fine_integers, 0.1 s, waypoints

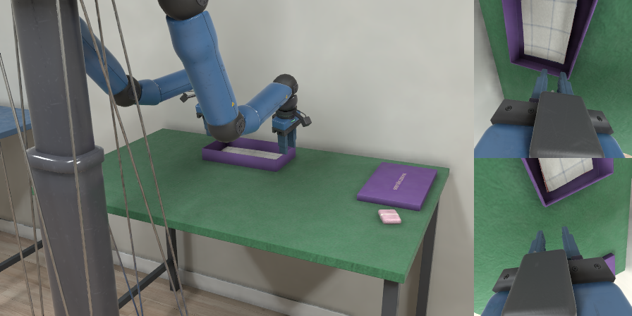R 599 -250 103, 26 6 -96, 95 -22 24, 36. L 650 66 107, 23 0 -97, -97 1 -23, 24. Base. Camera -942 -894 667, 83 45 -34, 47 -88 -2
59865,-24996,10339,23386,18882,3687,3586,64973,6634,10671,-20898,21040,-2429,2383,0,0,0

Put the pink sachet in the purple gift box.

54149,-35630,11701,25905,16157,4942,4786,64803,9177,12265,-20791,20890,-2752,2383,34,61,7
